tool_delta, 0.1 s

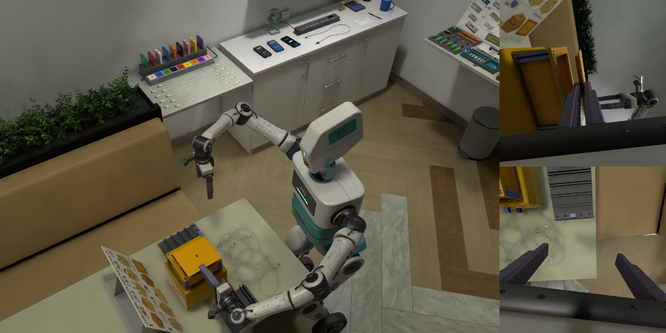R -174 1597 1402, 0 100 0, -39 0 92, 128. L -158 1639 1000, -59 4 81, -2 -100 3, 8. Base. Camera 1906, 1 72 69, 100 -2 0

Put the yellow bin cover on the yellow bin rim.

R500500500 L500479500500500500492
